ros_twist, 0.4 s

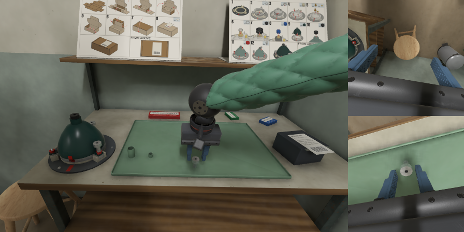R 669 -305 52, 14 1 -99, -1 100 0, 37. L 571 438 296, 0 0 -100, 0 100 0, 110. Base. Camera 256 -224 401, 90 -1 -44, 1 -100 3

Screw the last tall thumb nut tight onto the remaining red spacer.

right_twist: {linear: {x: 0.000, y: 0.000, z: -0.019}, angular: {x: 0.00, y: 0.00, z: 0.00}}
right_gripper: {position: 0.037}
left_twist: {linear: {x: 0.001, y: -0.001, z: 0.000}, angular: {x: 0.00, y: 0.00, z: 0.00}}
left_gripper: {position: 0.110}
cmd_vel: {linear: {x: 0.000, y: 0.000}, angular: {z: 0.000}}
